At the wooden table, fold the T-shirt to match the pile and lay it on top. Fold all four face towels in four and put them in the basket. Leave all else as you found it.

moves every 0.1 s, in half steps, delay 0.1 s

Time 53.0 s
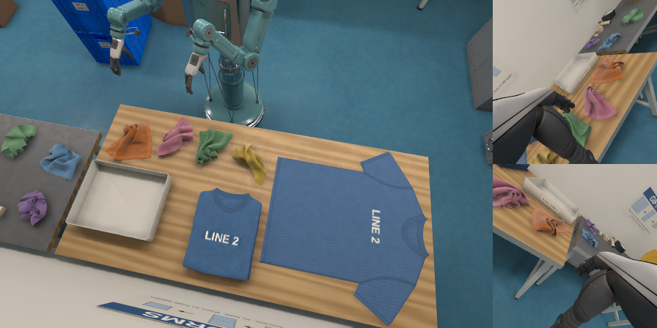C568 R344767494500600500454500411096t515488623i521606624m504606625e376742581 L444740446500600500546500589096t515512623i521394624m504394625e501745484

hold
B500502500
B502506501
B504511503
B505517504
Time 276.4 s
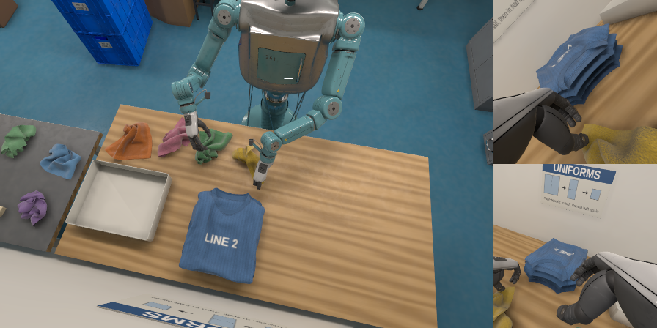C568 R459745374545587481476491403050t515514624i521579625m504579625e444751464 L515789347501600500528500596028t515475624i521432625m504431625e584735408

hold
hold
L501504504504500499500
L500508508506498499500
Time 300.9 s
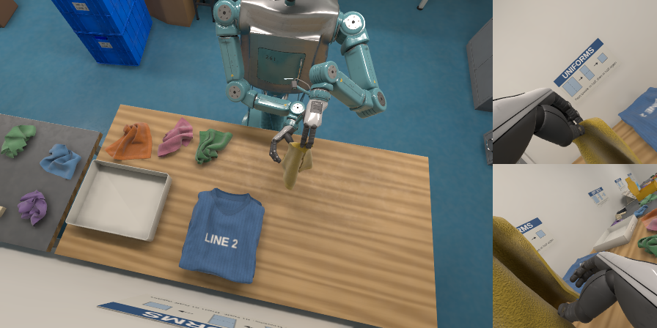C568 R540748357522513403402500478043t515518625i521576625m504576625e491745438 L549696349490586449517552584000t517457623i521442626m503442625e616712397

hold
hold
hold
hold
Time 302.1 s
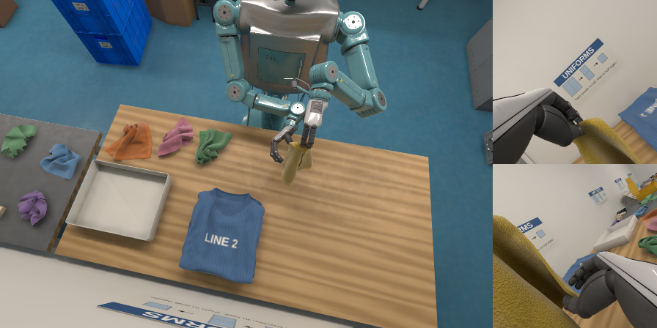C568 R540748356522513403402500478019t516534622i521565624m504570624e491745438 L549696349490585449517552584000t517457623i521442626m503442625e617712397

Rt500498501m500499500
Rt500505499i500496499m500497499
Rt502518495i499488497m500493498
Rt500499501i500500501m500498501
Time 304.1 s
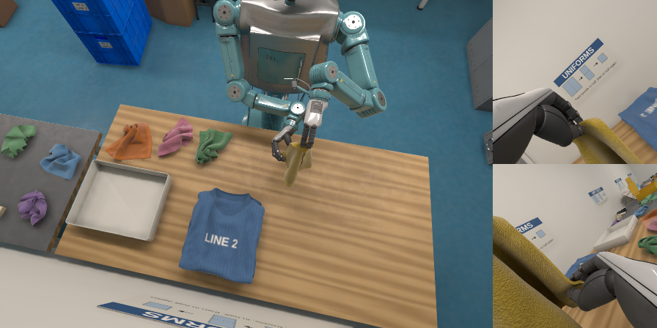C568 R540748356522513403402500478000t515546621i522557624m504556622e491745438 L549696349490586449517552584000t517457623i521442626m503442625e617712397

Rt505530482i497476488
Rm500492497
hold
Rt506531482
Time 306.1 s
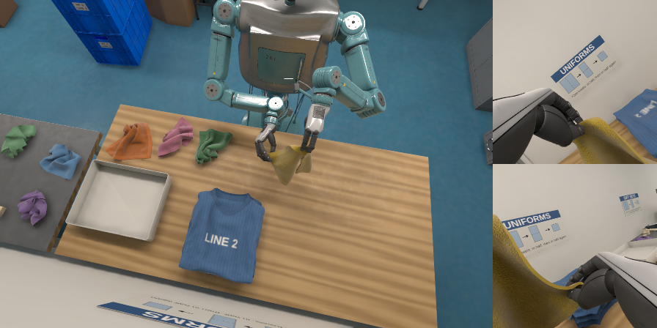C568 R524743354533537413412480458000t514546622i522555625m503555623e467741435 L549698346484588455514547587000t517457623i521442626m503442625e617713398

R460480492515486524500 L500512490505500505500
R462480491515486524500e447462492 L500512490505500505500
R463478489513484524500e447458492 L500514490505500505500
R466478491515484524500e452458495 L500514490505500505500
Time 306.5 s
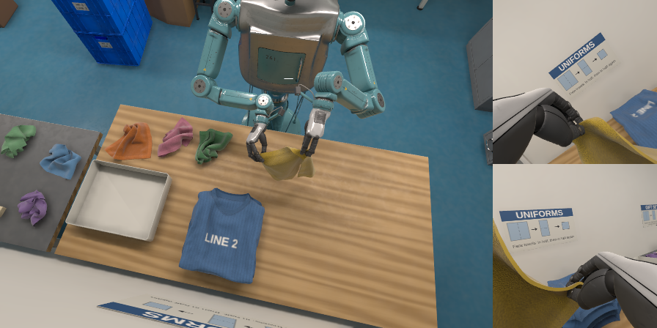C568 R516740353534552422421470446000t514546622i522555625m503555623e455734434 L549701344481589459512544589000t517457623i521442626m503442625e617715398

R467478490515484524500e458458496 L500514488503500505500
R469478490514484522500e460458496 L500514488504500507500
R469480488514484522500e464458495 L500520488505500507500
R471478487515484524500e468456494 L500522488505500505500
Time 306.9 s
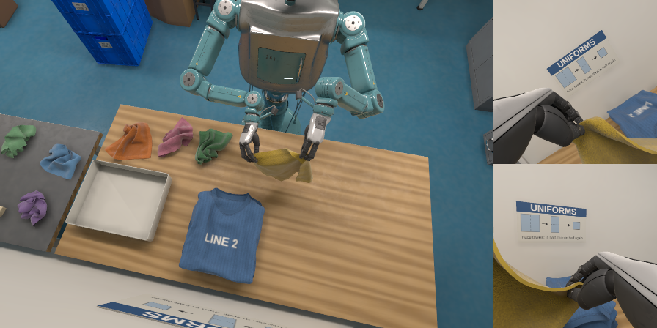C568 R509736351533565432434464434000t514546622i522555625m503555623e446726433 L549704342476589462510542590000t517457623i521442626m503442625e618717399

R471476487515484524500e473454495 L500524488505502505500
R473474489515486524500e477454496 L500528488505502505500
R473474489515486524500e479454496 L500530488505500505500
R475474489515484524500e483454495 L499532486505500505500
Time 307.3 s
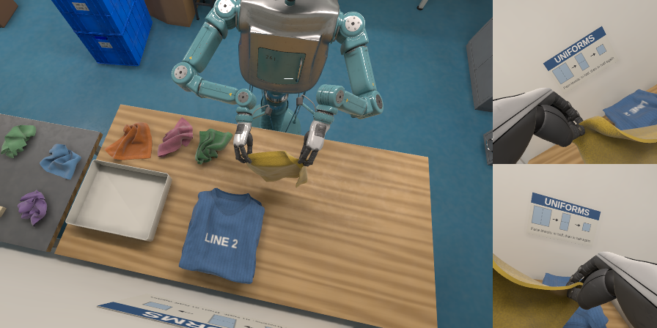C568 R503731349527577443449461423000t514546622i522556625m503555623e440716432 L548710339473590465509538592000t517457623i521442626m503442625e618720401

R477476486515484524500e485454495 L499534486505502505500
R479474486515484524500 L499534486505502505500
R481474487514486522500 L499534486505500505500
R484476489514488520500 L499530486505500505500
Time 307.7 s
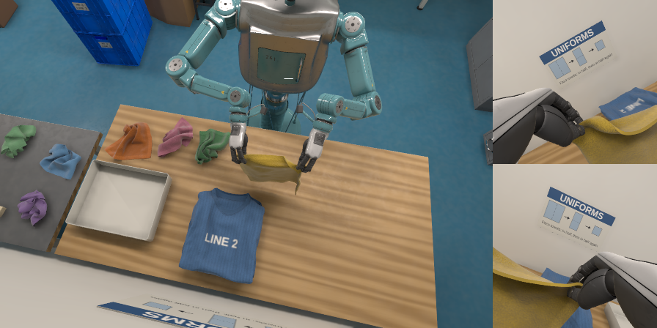C568 R498726346519587455465463414000t514546622i522556625m503555623e437707430 L548717337469590469509535593000t517457623i521442626m503442625e619723402

R486482491511490516500 L500526490503500505500
R491486494506492511500 L500520492503500504500
R495492497504496507500 L501512496
R498496498503498504500 L500504498
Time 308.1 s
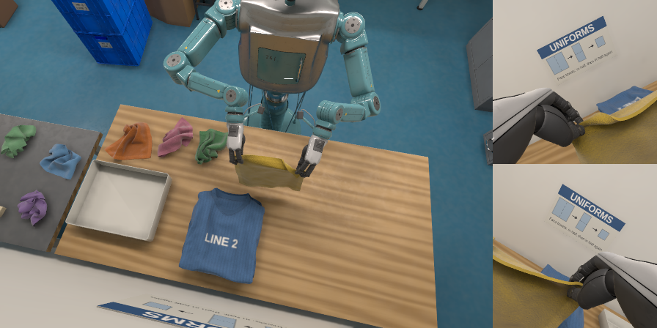C568 R495723345513591462475466410000t515546622i522556625m503555623e437700429 L548722334466590472508533594000t517457623i521442626m503442625e619726404

hold
hold
R498500500
hold
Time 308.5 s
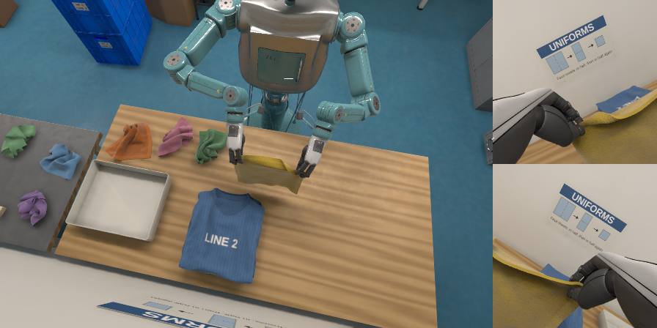C568 R495722345512592463476466409000t515546622i522556625m503555623e437700429 L548722334466590472508533594000t517457623i521442626m503442625e619726404

hold
hold
hold
hold
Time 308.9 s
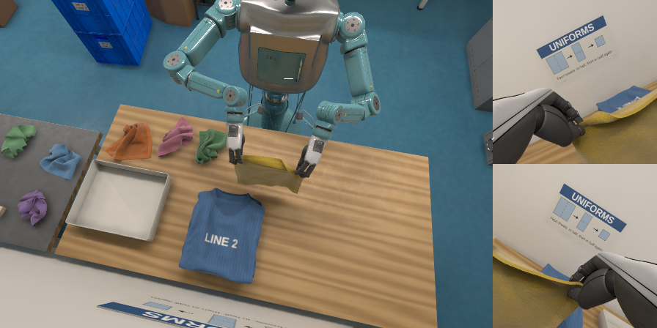C568 R495722345512592463475466409000t515546622i522556625m503555623e437700429 L548722334466590472508533594000t517457623i521442626m503442625e619726404

hold
hold
hold
hold
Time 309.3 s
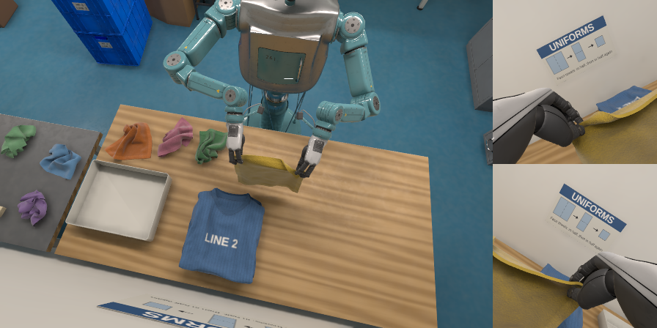C568 R495722345512592463475466409000t515546622i522556625m503555623e437700429 L548722334466590472508533594000t517457623i521442626m503442625e619726404

hold
hold
hold
hold
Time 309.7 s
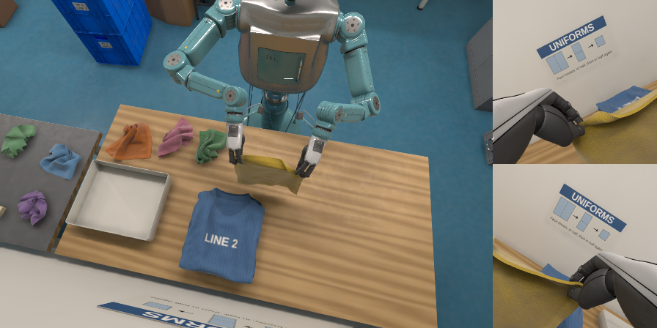C568 R495722345512592463475466409000t515546622i522556625m503555623e437700429 L548722334466590472508533594000t517457623i521442626m503442625e619726404

hold
hold
hold
hold
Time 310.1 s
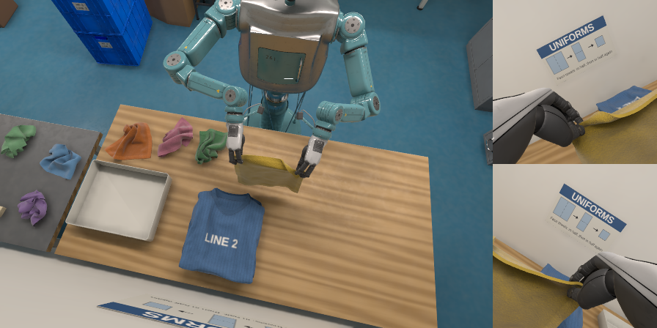C568 R495722345512592463475466409000t515546622i522556625m503555623e437700429 L548722334466590472508533594000t517457623i521442626m503442625e619726404

hold
hold
R500508500 L500512500500500498500
R502516500500500502500 L500526502499500496500
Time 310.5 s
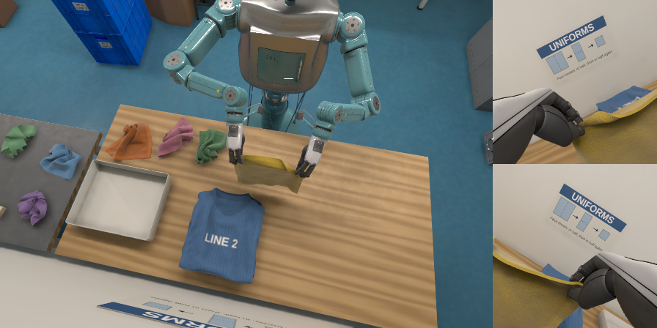C568 R495722345512592462475466409000t515546622i522556625m503555623e437700429 L548722334467590472508533594000t517457623i521442626m503442625e619726404

R502524500501500504500 L498540502499500494500
R504530501501500504500 L496546503499500494500
R505534503501500504500 L496550503498500492500
R503532504501500506500 L497548505498500492500
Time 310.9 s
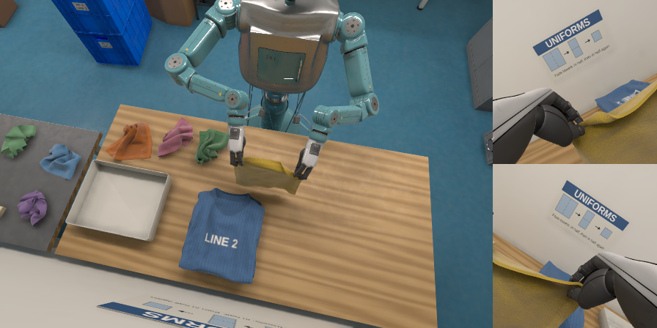C568 R495728345510592463476466409000t515546622i522556625m503555623e437702429 L547731335470591471509533594000t517457623i521442626m503442625e619729406

R503532505 L499544506498500492500e508512511
R504532507501502504500 L500540510499500494500
R503532518e497510505 L503536518
R505532527 L505534527
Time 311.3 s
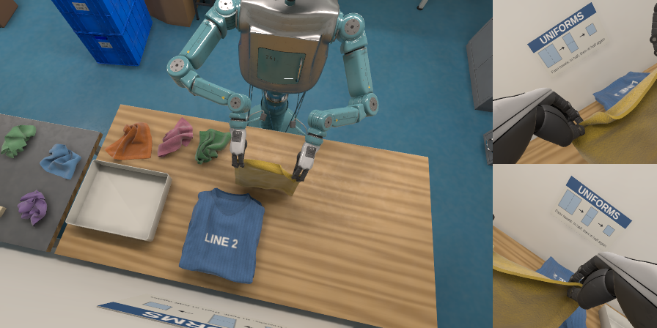C568 R496735346507593463476466409000t515546622i522556625m503555623e438705429 L547740336475592470511534594000t517457623i521442626m503442625e620732408

R507530537 L507532537
R508530541 L509530543
R509532543 L511530543
R509532545 L509530543
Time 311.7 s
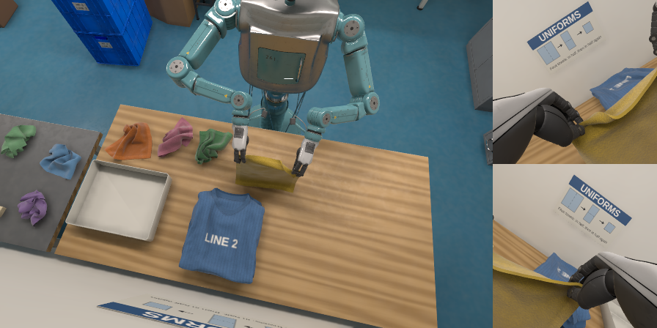C568 R497742354507593463476466409000t515546622i522556625m503555623e436709431 L549747344475592470511534594000t517457623i521442626m503442625e624737413

R509532543502498500500 L508530541
R507530537e494510509 L508530539502502498500
R507530535504500499500 L507530537504502499500
R507530535 L507530535504500499500
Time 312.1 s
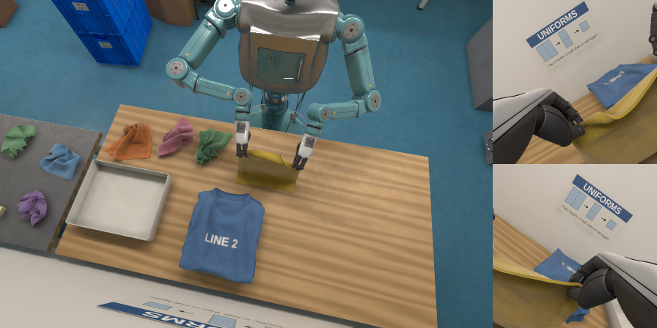C568 R499748363507593464477466409000t515546622i522556625m503555623e435713434 L551753353475592471512533594000t517457623i521442626m503442625e628741419

R507532537504500499500 L507532535
R507532537 L507532537504500499500
R507532537504500499500 L507532537504502499500e521506522
R507530537 L507532537
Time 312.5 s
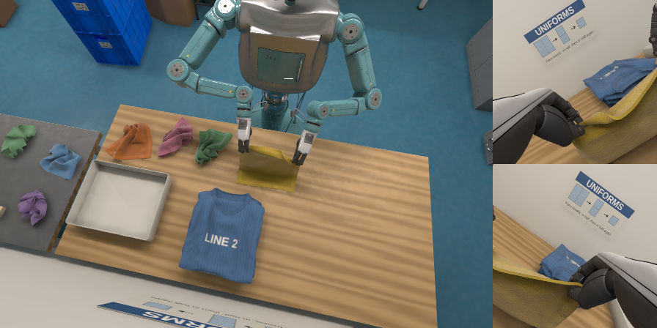C568 R501755371508594466477468408000t515547622i522556625m503555623e434717436 L552760361475593473512531594000t517457623i521442626m503442625e631744425

R507530537 L507530537502500500500
R507530537504498499500 L507530537504500499500
R507530537e500512508 L507530537
R507530537504500501500 L507530537504500499500
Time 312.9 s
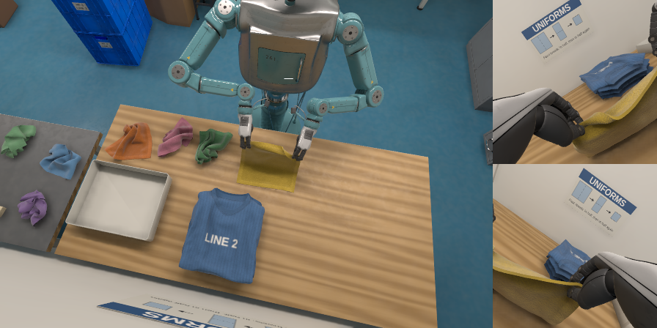C568 R502761379509594468477471407000t515547622i522556625m503555623e433721439 L554766369476594475513529595000t517458623i521442626m503442625e635746430

R507530537504500501500 L508528539504500499500
R508530539504500499500 L510528539504502499500
R508528539504500499500 L508530539504502499500
R507526537 L507530537
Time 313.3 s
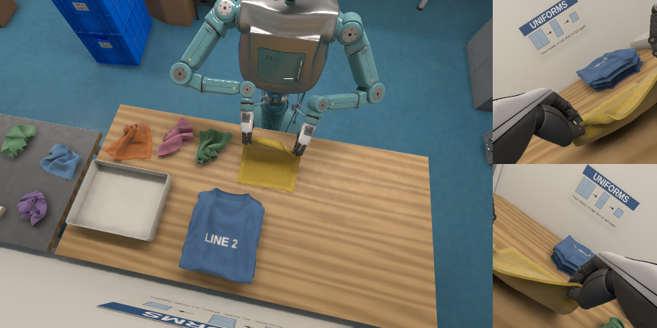C568 R504768387509595470477473407000t515547622i522556625m503555623e434725441 L556773377476594477513527595000t517458623i521442626m503442625e638747436

R507526535504498499500 L507524533504500499500
R506522529 L506520529e511498516
R505516524502500500500 L505516524
R505512517 L503512518
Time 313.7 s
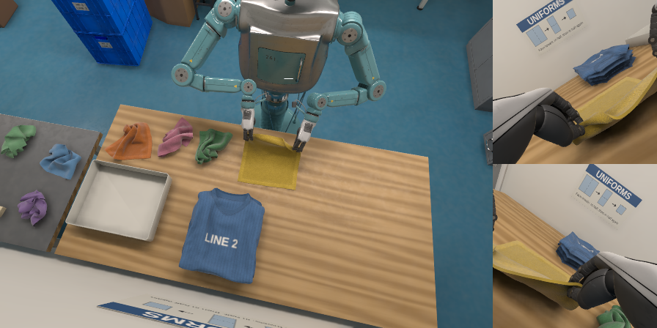C568 R505773394509596472478475406000t515547622i522556625m503555623e434729444 L557778384476595479514525596000t517458623i521442626m503442625e641748441

L502506508502500500500
L500502502
hold
hold
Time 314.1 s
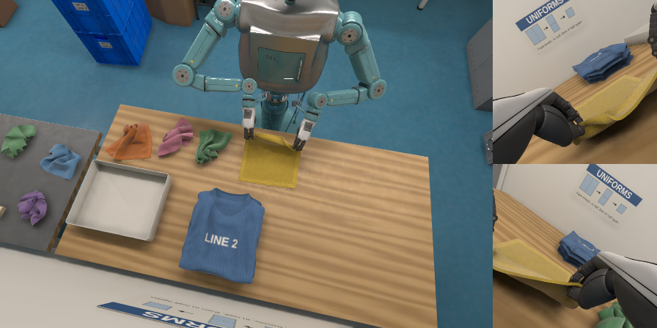C568 R506774396509596472477475406000t515547622i522556625m503555623e434730445 L557779386476595480514524596000t517458623i521442626m503442625e642748443

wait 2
R498494492506500501500 L498494492504500497500
R496486480510498500500e497476482 L498486482507502496500
R496480468516498501500 L496478470513504493500
R494478460520498500500 L495476464519504492500
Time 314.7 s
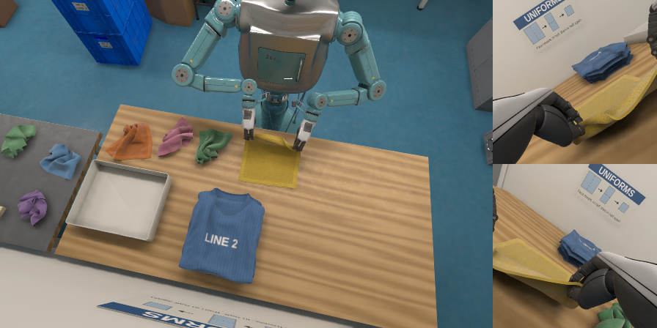C568 R506772394509597476478478405000t515547622i522556625m503555623e434728443 L557777384477596482514521597000t517458623i521442626m503442625e641748440

R496480458522496500500 L495478462521504492500
R494484458522496500500 L495482464521504492500m501514493
R494490458522498500500i497474486 L495488464518504490500
R496496458520498498500 L495494464518502490500
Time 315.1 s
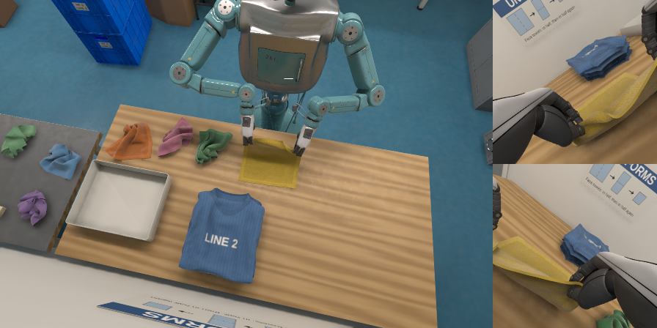C568 R504769386510599492480494402000t515547622i522556625m503555623e435721438 L556773377483598497518506598000t517458623i521442626m503443625e636745429

R494502458520498496500 L495502464519502492500m502514493
R494510458518498497500e513482481 L495508466519502494500
R493516456518498497500 L495512466517502495500
R491522457518498497500 L495516466517502495500
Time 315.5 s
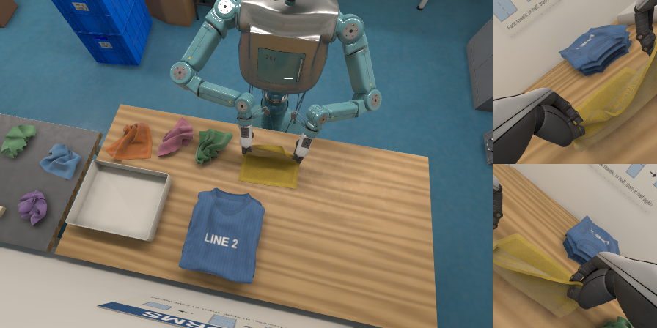C568 R503769378512599506482509402000t514547622i522556625m503555623e437718434 L555773370489599511520492598000t517458623i521442626m503443625e629742421

R492524459518498497500 L495520466517502493500
R492526461518498497500 L494520469517502493500
R495526462518498497500 L494522471517502493500
R495528464516498497500 L496522470515502495500
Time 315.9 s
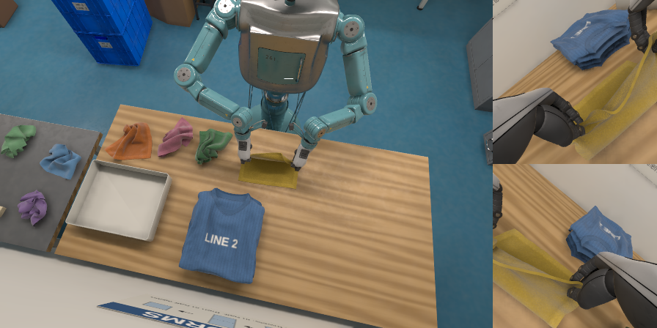C568 R502774369514597520483523404000t514547622i522556625m503555623e442717430 L554777364494597524521478595000t517458623i521443626m504443625e622740415

R493528467514498497500 L497522472513502495500
R494530469510500498500 L497522474510502498500
R494532471508500498500 L497526474508502498500
R494534471508498500500 L497526474508500498500
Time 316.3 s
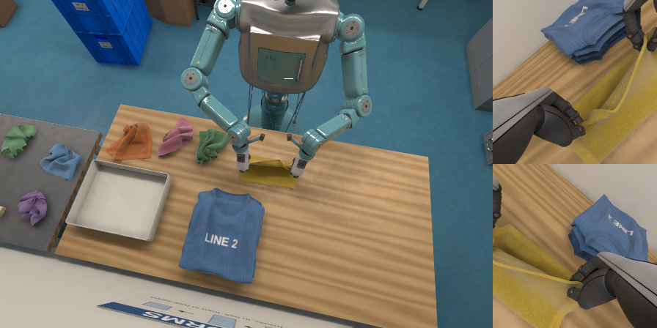C568 R501780362516594531485533407000t514547621i522556625m503555623e450718426 L553782359497594534522467592000t517458623i521443626m504443625e616738411

R494534471508498498500 L497528476510500498500
R495534473508500498500 L497530476507500496500
R496532478508500498500 L496530480507500496500
R497530482506500501500 L499524484506500499500
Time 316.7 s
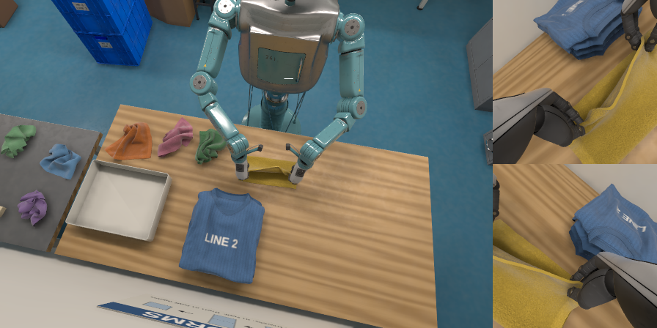C568 R500787357517591537487539409000t514547621i522556625m503555623e459720423 L553788353499591540521461589000t517458623i521443626m504443625e609737409

R497524486504500499500 L500520488504502499500
R498516490504500499500 L500514492502502500500t504463479
R499508494 L499506496502500500500
L500502498
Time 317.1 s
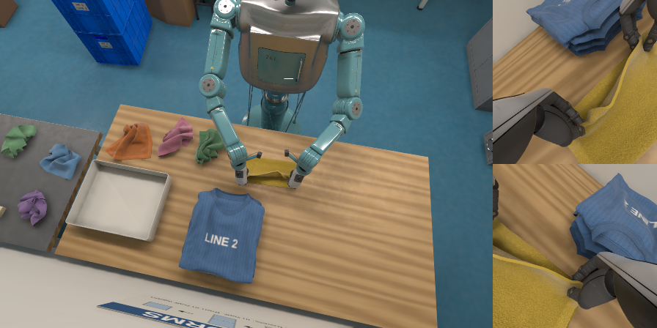C568 R500792354518589541487544411000t514547621i522556625m503555623e467720421 L552792351500590544522457588000t517458623i521443625m504444625e605735407

hold
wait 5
Rt505528484i498476488m502491496 Lt504467481i498526487m501513493
Rt503514493i498487494m501496498 L500498498t501481491i499516493m501507496
R498498498t501493501i499500499m501504501 L499498496t499502499i500502498m501499499
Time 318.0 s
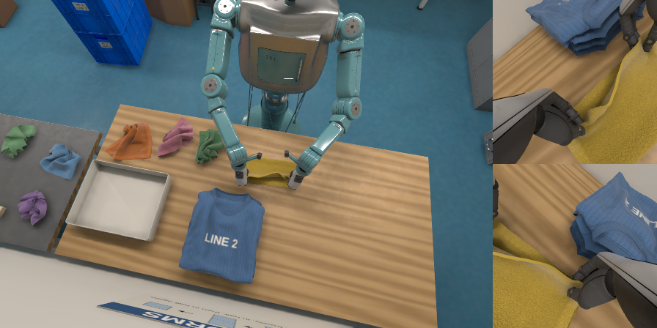C568 R500793353517589541487544411000t514547621i522556625m503555623e468720421 L552793351500590544522457588000t517458623i521443626m504443625e604735407

R497496496t501488503i500503500m500504502 L499496496t499506501i500499500m500499500
R499496496t501481503i500509500m501510502 Lt498513501i499493500m500493500
R502496498t501486502i500504500m500505501 L499496496t498509501i499496500m500496500
R502496498t500489500i500507500m500507500 Lt499511500i499492500m500492500
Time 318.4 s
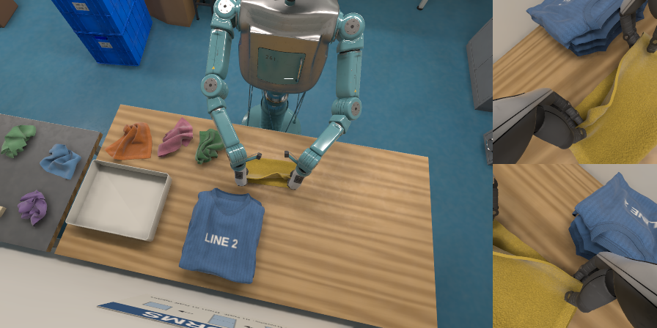C568 R499792353517589541487544411008t515536624i521559625m504559625e469720421 L552792350500590544522457588009t516464624i521441625m504441625e604735406

R500496498t500498500i500501500m500501500 L499496496t500502500i500498500m500498500
R500496498t500495500i500506500m500506500 Lt500505500i500494500m500494500
R500496498t500499500i500503500m500503500 L499498496t500501500i500498500m500498500
R500498498t500493500i500508500m500508500 Lt500507500i500493500m500493500
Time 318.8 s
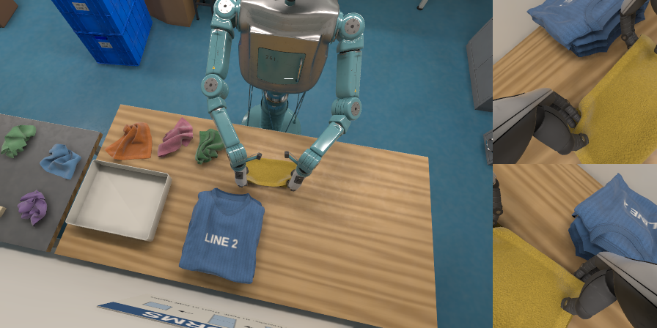C568 R499791353517589541487544411023t515527624i521565625m504565625e469720421 L552791349500590544522457588023t515473624i521434625m504435625e603734406

Rt500494500i500507500m500507500 L500498498t500507500i500493500m500493500
Rt500494500
hold
hold
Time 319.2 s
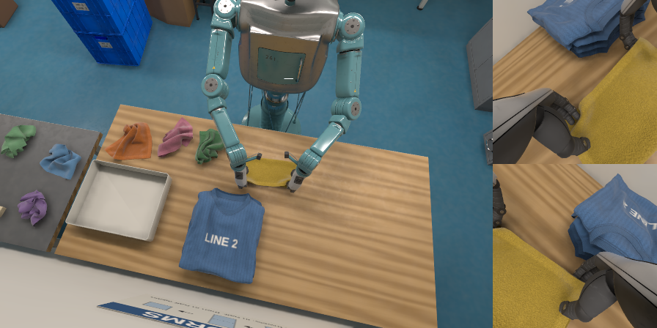C568 R499791352517589541487544411038t515521624i521573625m504574625e469719420 L552791349500590544522457588038t515479624i521427625m504427625e603734406

hold
hold
R499488494496500501500 L499488496498500500500
R496476491494500501500 L500476490494500501500
R496462489490500502500 L502462487490498502500
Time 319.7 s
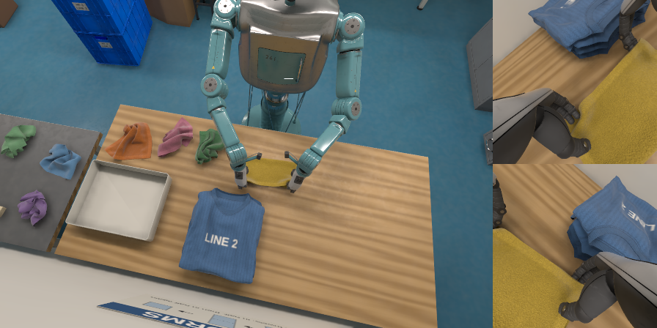C568 R499789351517590540487542410040t515519624i521574625m504574625e469719421 L552789348500590543522458588040t515480624i521426625m504426625e603734406

R494454491488500502500 L504454487488498502500
R491450496486498503500e454478505 L506450491486502503500e532490496
R490452500484494503500 L511454496484508503500
R484456511482486503500 L519456502482516503500
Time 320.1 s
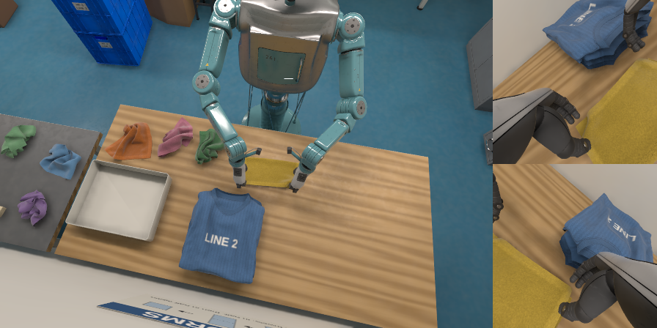C568 R497780350515594531487533407040t515519624i521574625m504574625e461716421 L553780346498594534523467592040t515480624i521426625m504426625e608732405

R478458521481480506500 L527458505480520502500
R465460531481478506500 L534460508480522502500
R457462541481476506500 L543462510480522502500
R449464551480476504500 L552464514480522502500
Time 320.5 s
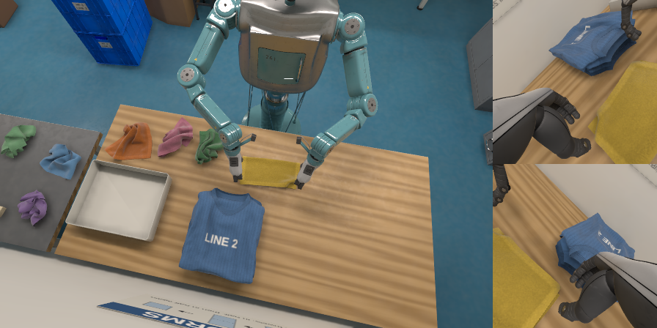C568 R491771354507598519500519402040t515519624i521574625m504574625e446713426 L559771346501598520537481591040t515480624i521426625m504426625e619732407

R444466558480478504500 L558464517478522504500
R445470560483480505500e420482569 L559470519480522504500
R450474557485482505500e432480567 L555476520484518501500
R458482547488486502500 L544484516490514500500
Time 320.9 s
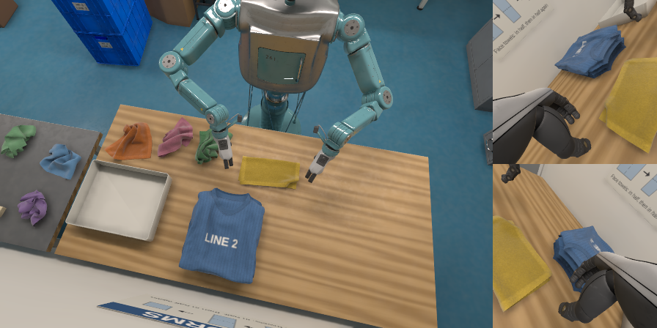C568 R480764366501600505515504401040t515519624i521574625m504574625e428711440 L571764349501600504551496586040t515481624i521426625m504426625e635731414

R468490535494490501500 L531488512494510501500
R483496518 L516494507496504501500
R497500505500498500500 L506498501
hold
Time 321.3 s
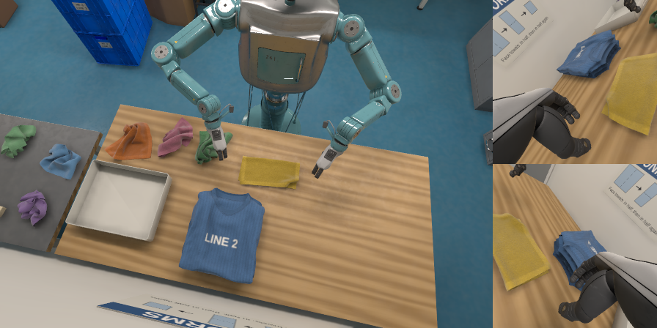C568 R474762372500600500521500402040t515519624i521574625m504574625e420708449 L577762351500600499556500583040t515481624i521426625m504426625e643729419

hold
R500500500 B501500500
B510500499
B525500498
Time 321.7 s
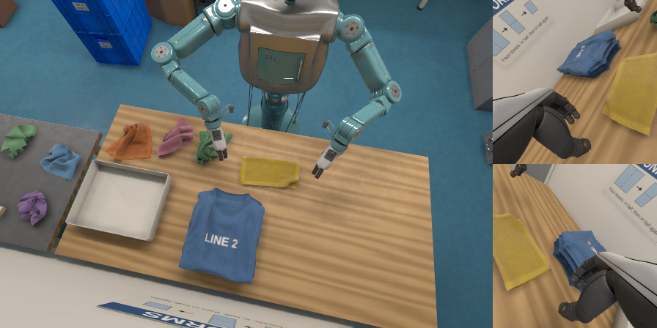C568 R474762371500600500521500402040t515519624i521574625m504574625e420708449 L577762351500600499556500583040t515481624i521426625m504426625e643729419

B538500497
B542500496
B535500496
L501498504 B520500498
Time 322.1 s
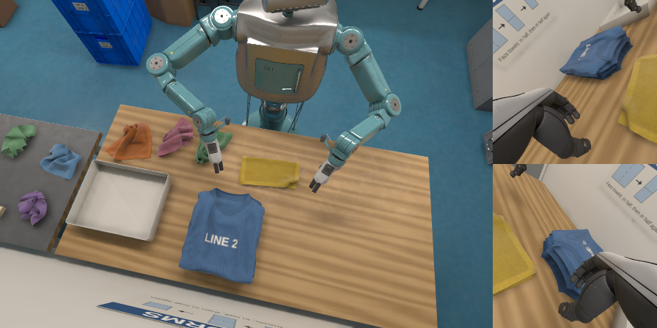C568 R470763356500600500520500402040t515519624i521574625m504574625e417709436 L572763334500600500557500583040t515481624i521426625m504426625e640729404

hold
hold
hold
hold
